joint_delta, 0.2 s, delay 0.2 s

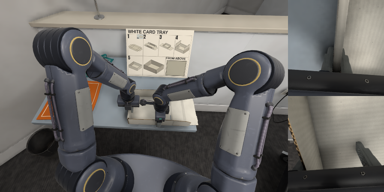R joints -20 51 12 108 -45 40 -30, 394 -4 14, 2 0 -100, 99 13 2, 80. L joints -17 39 -13 114 -23 31 34, 411 161 18, 0 0 -100, 14 -99 0, 9. Torso joints 490. Base. Camera 43 13 694, 58 11 -81, 18 -98 0

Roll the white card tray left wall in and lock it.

R505506503496505505493499 L498498500500501503501511
